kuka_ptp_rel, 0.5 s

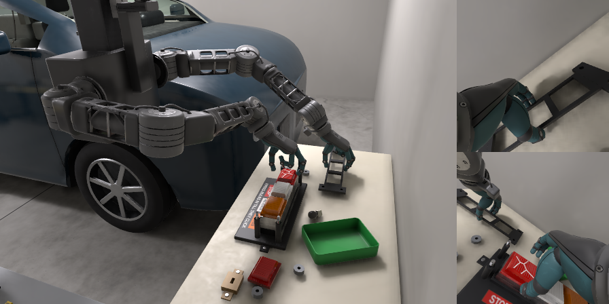R joints 88 13 -100 93 48 -75 89, 566 58 973, 4 0 -100, 100 1 4, 66, tips 15 7 124, 24 88 125, 6 89 125, -10 40 66. L joints 90 38 -118 71 66 -36 53, 708 279 887, 0 3 -100, -100 0 0, 53, tips 16 -12 124, 23 -80 125, 6 -79 125, -10 -43 56. Torso joints 371. Base. Camera 770 -866 1517, -36 82 -45, 93 37 -6

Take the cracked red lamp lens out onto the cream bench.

R: PTP_REL {A1 -3.26, A2 -1.71, A3 -1.36, A4 -3.16, A5 -3.05, A6 2.04, A7 0.80}
R: GRIP(68.1)
R: SET_thumb({thumb_x 0.0, thumb_y -2.2, thumb_z 0.0})
L: PTP_REL {A1 -0.02, A2 -0.05, A3 0.01, A4 -0.06, A5 0.02, A6 0.01, A7 -0.01}
L: GRIP(38.2)
L: SET_thumb({thumb_x -0.9, thumb_y 1.3, thumb_z 0.1})
